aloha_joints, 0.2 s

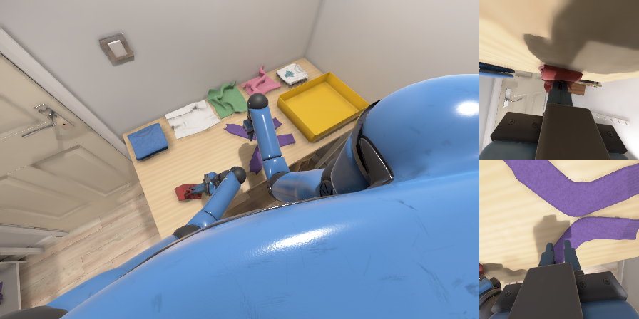R joints 12 13 96 0 -109 -11, 502 -300 111, 0 0 -100, 0 -100 0, 22. L joints -54 18 54 -49 -112 -55, 396 50 42, 25 85 -47, -96 28 0, 4. Torso joints 726. Base. Camera 87 -26 851, 40 -19 -89, -43 -90 0
[-0.937, 0.318, 0.949, -0.855, -1.951, -0.960, 0.04, 0.201, 0.229, 1.677, 0.004, -1.905, -0.200, 0.23, 0.726, 0.000, 0.000, 0.000]

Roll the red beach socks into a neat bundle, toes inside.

[-0.926, 0.291, 0.987, -0.866, -1.951, -0.978, 0.06, 0.200, 0.228, 1.678, 0.004, -1.906, -0.199, 0.23, 0.726, 0.000, -0.007, 0.000]
